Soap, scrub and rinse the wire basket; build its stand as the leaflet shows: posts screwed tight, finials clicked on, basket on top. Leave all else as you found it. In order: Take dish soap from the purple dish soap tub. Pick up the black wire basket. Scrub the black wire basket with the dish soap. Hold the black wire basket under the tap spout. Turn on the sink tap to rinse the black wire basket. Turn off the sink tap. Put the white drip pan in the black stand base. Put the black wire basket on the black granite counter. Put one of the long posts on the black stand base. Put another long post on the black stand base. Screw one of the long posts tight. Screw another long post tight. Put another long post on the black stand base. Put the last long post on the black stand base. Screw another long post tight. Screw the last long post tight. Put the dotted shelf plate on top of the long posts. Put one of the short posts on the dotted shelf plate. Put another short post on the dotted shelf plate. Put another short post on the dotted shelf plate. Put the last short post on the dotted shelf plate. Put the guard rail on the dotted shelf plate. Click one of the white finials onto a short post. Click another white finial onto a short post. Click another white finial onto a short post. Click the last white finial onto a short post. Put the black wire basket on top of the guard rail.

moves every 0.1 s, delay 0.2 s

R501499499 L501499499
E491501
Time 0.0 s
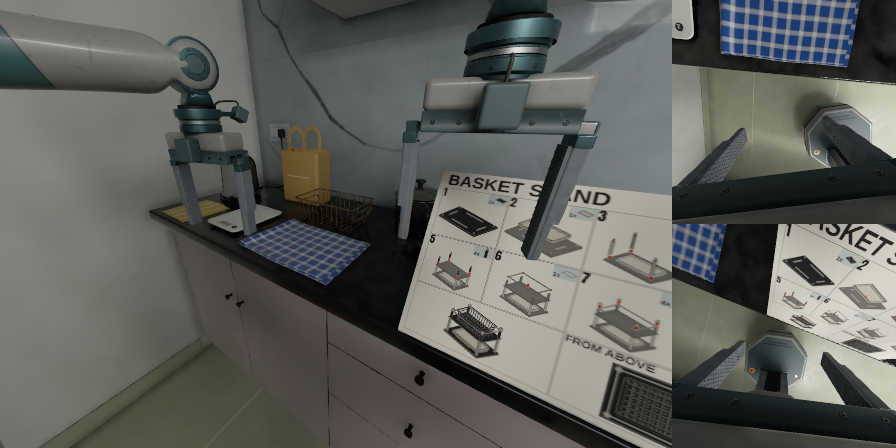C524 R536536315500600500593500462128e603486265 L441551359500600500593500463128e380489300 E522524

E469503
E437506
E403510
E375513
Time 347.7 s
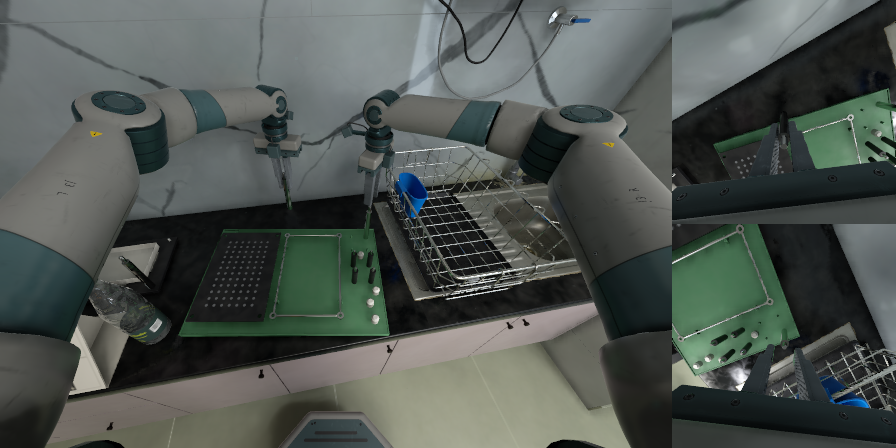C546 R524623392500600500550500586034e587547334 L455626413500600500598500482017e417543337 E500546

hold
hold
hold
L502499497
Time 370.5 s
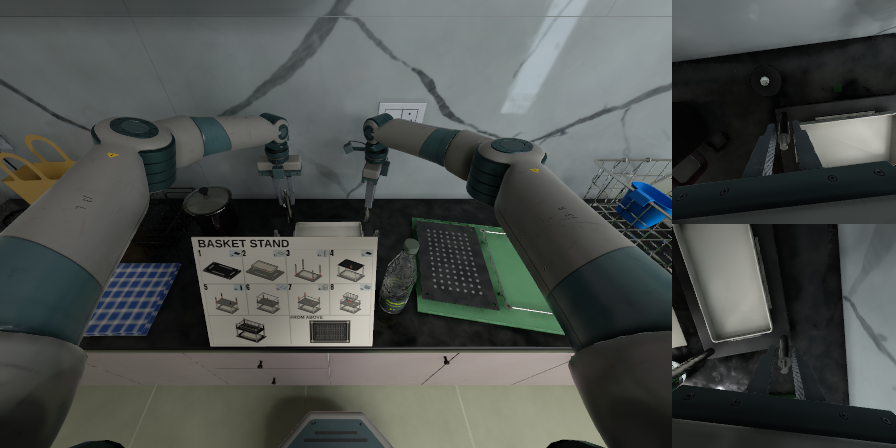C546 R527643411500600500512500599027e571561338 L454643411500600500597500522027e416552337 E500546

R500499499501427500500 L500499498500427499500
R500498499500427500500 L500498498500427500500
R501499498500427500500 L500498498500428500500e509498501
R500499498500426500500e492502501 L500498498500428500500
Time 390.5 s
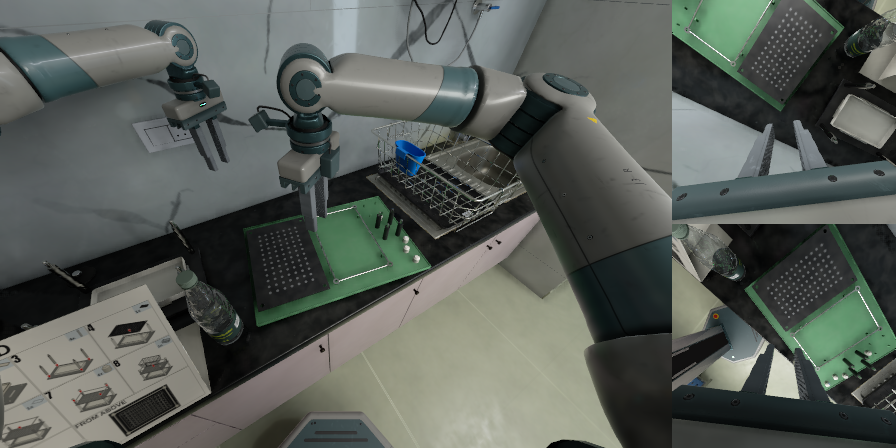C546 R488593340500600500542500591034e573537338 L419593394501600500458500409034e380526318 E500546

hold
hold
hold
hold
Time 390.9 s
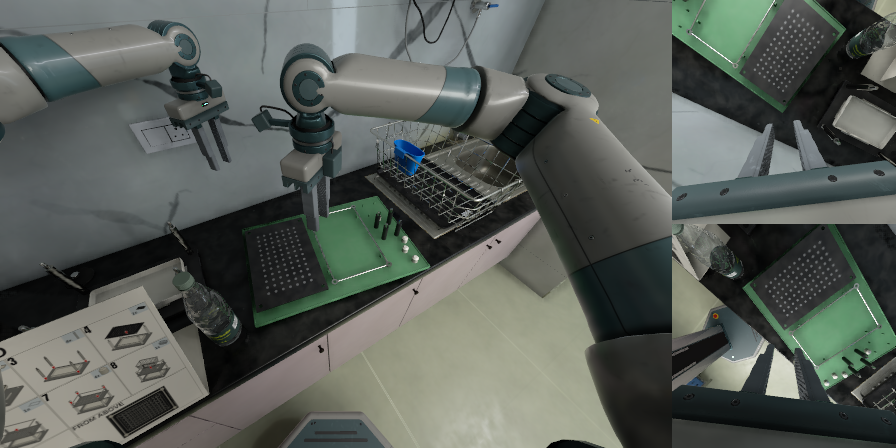C546 R487593340500600500543500590034e571537337 L418592394500600500458500409034e377526318 E500546

hold
hold
hold
R502514499 L502514499
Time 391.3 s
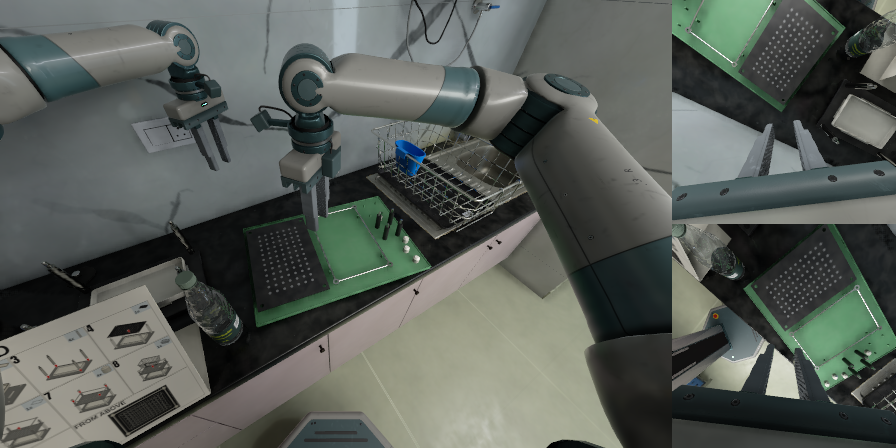C546 R488593340500600500543500590034e572537337 L419593394500600500458500409034e378526318 E500546

R501530499 L501530499
R501550499 L501549499
R502560500 L502560499e500529507
R503567499 L502567499e501531507
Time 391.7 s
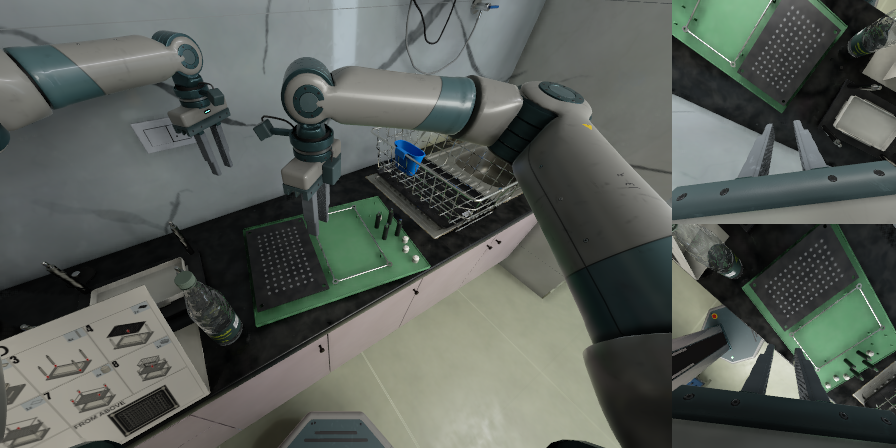C546 R488600340500600500543500590034e572543338 L419600394500600500458500409034e378530319 E500546

R503569499 L503569499
R502569498 L503568499
R502569499 L502568499
R502569499e500542496 L502569499e508537508
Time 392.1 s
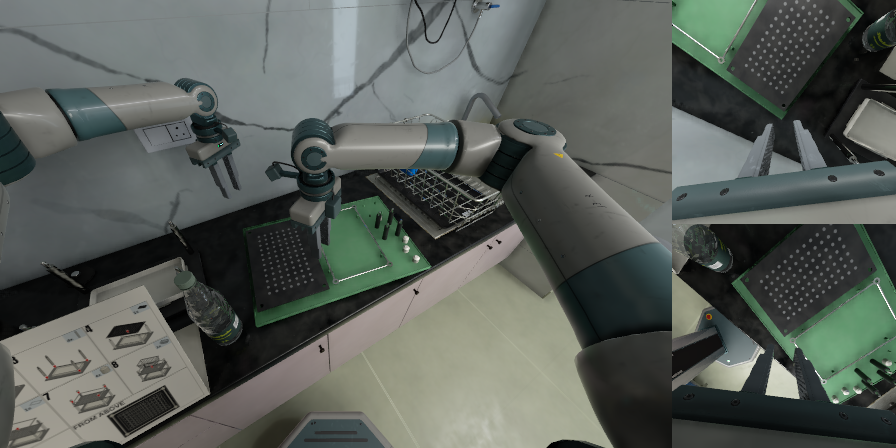C546 R488623340500600499543500590034e573557338 L419623394500600500458500409034e377541321 E500546

R502567499 L502567499e510535509
R503558499 L502558499
R502545499 L502544499
R502527499 L501526499
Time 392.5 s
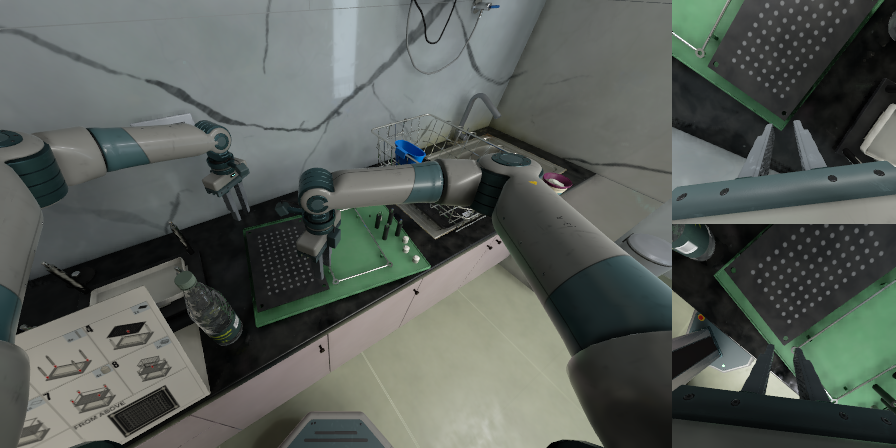C546 R489645340500600499543500590034e573570337 L420645394500600499457500409034e380552323 E500546

L501512499
R501503498501500500500
R501500499
hold
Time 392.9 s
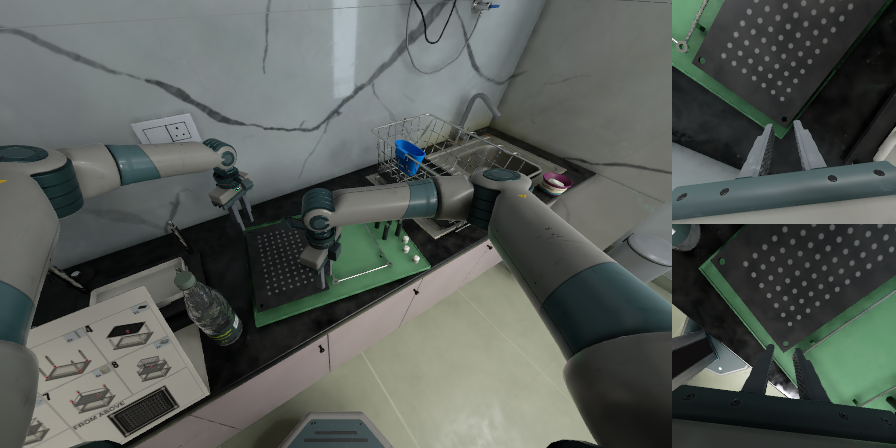C546 R489652340500600500543500590034e573575336 L419653394500600500458500409034e380556323 E500546

hold
hold
hold
L501498498
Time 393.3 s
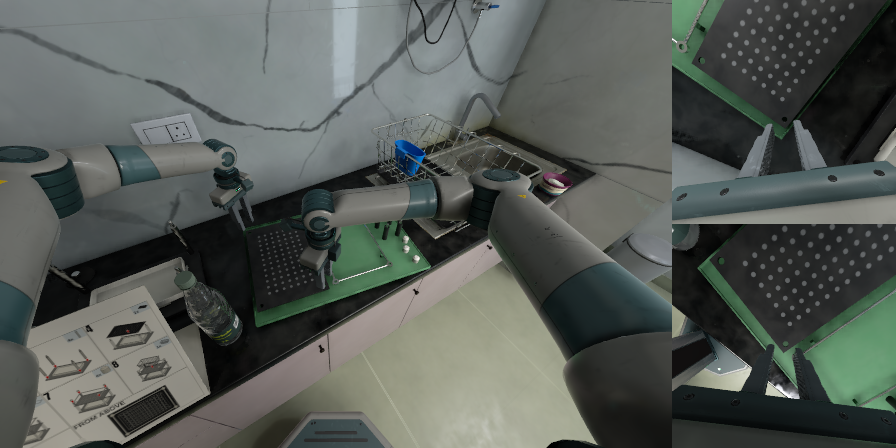C546 R489653340500600500543500590034e573575336 L420653394500600500458500409034e380556323 E500546

R500498500
hold
hold
R501499499
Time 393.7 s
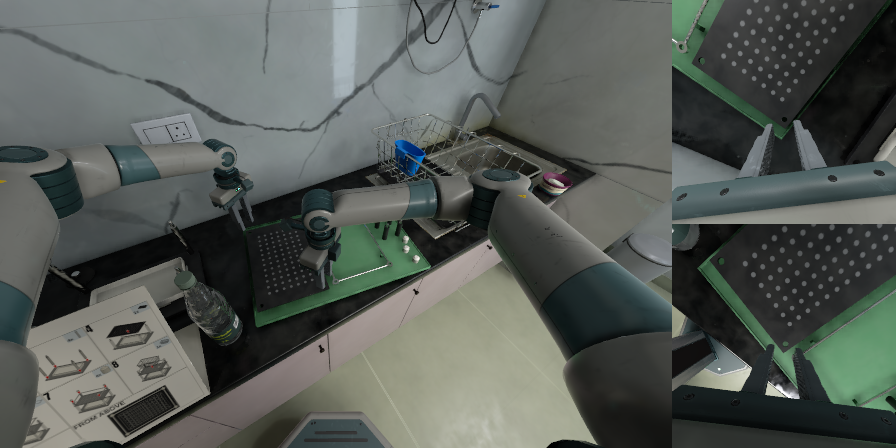C546 R489652340500600500543500590034e573575336 L420652394500600500458500409034e380556323 E500546

hold
hold
R502509499500500500538 L501508499500500500538
R502518500 L501517499
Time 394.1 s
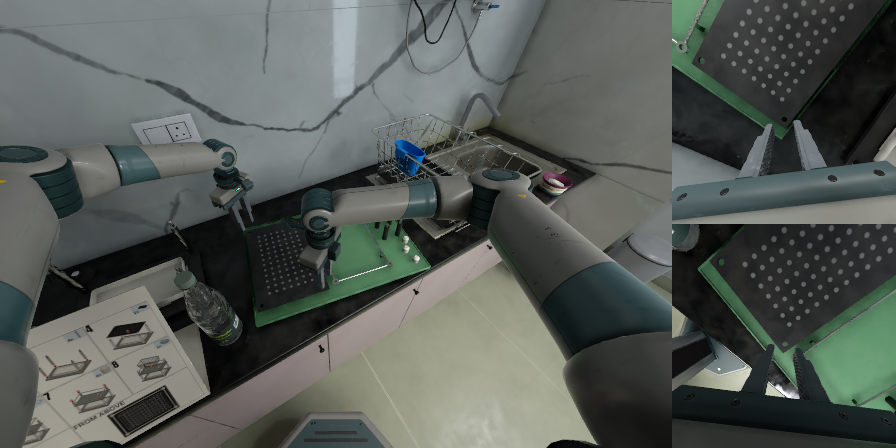C546 R489652340500600500543500590034e573575336 L420652394500600500458500409034e380556323 E500546

R503526500 L502526499
R502527500 L502527499
R502525499 L502524499
R501520499 L501519499
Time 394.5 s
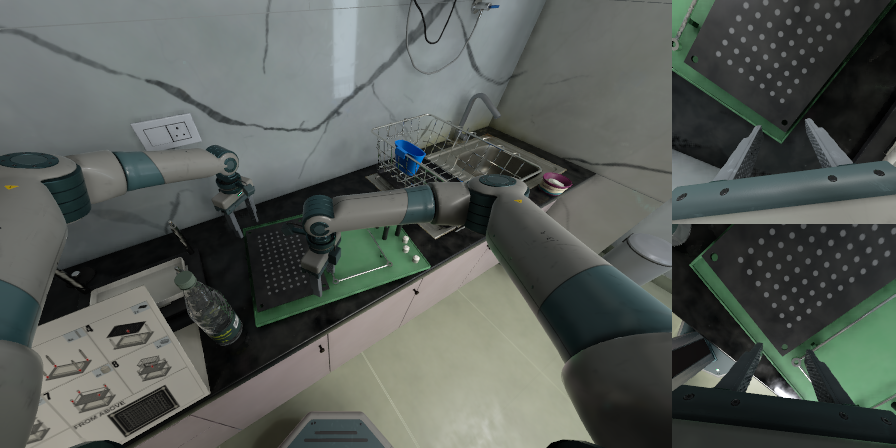C546 R489659341500600500543500590072e573579335 L420659394500600500458500409072e382561324 E500546

R501513498 L500512499
R501511498499499501500 L500506499
R501510498498499501500
hold
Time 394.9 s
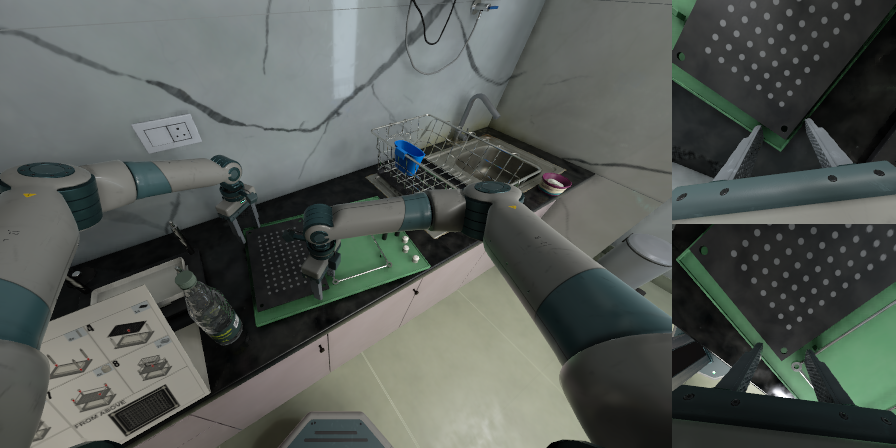C546 R489663342501600503543497590071e572581336 L420665395500600500458500409072e383564325 E500546

hold
hold
hold
hold
